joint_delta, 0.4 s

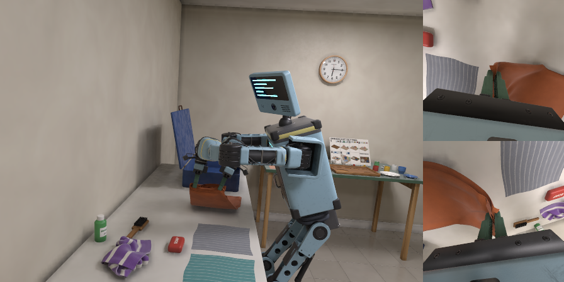R joints 106 0 -93 105 -117 87 -73, 401 107 174, 37 13 -92, -1 99 14, 7. L joints 111 24 -95 92 79 -89 69, 535 109 176, 16 14 -98, 1 -99 -13, 5. Torso joints 460. Base. Camera 359 1628 662, 7 -99 -16, -99 -8 6

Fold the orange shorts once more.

R500500500501499499501497 L500500499500499500500495 B500551502
